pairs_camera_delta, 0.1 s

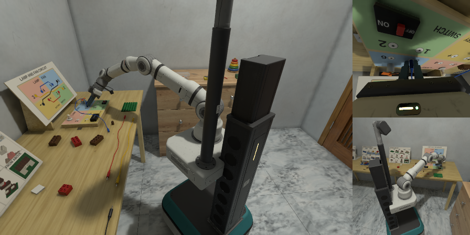R -583 -91 1179, -57 81 11, 49 44 -75, 12. Base. Camera 567, 0 -86 -51

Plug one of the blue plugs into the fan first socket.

position x=+0 y=-1 z=+0 rotation rx=-0.1 ry=-0.1 rz=+0.1 grip=+13 | base forward=+0 left=+0 turn_left=+0.0
